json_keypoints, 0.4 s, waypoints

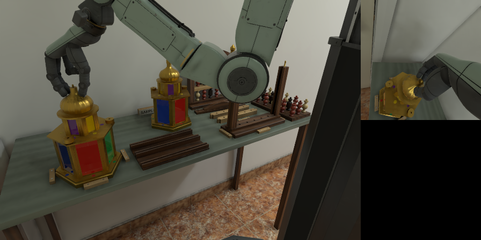R 562 -34 248, 1 0 -100, 100 -8 1, 28, tips 20 32 148, 30 80 150, 8 80 149, -13 49 79. Base. Camera 201 469 423, 14 -89 -43, -99 -15 -1
{"arm": {"points": [559.9, -33.3, 368.4, 537.6, -31.9, 248.1, 585.7, -35.7, 248.8], "thumb": [19.5, 32.2, 148.2], "index": [30.4, 79.5, 149.9], "middle": [8.3, 79.6, 149.2], "ring": [-13.4, 48.7, 79.3]}, "base": [0.0, 0.0, 0.000]}

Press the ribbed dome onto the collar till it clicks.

{"arm": {"points": [559.9, -32.9, 351.3, 544.0, -32.0, 231.2, 577.2, -34.5, 231.4], "thumb": [19.5, 37.2, 147.2], "index": [30.4, 76.5, 148.9], "middle": [8.3, 76.6, 148.2], "ring": [-13.4, 48.7, 76.3]}}
